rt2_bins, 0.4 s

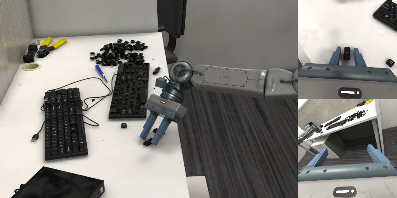R 548 -343 953, 43 85 -30, 76 -52 -39, 110. L 537 744 769, 9 73 -68, 99 -13 0, 34. Camera -179 1708 1519, 53 -71 -46, -82 -58 -4

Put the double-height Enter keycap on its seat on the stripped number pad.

0 128 128 128 128 128 128 0 128 128 128 127 127 128 224
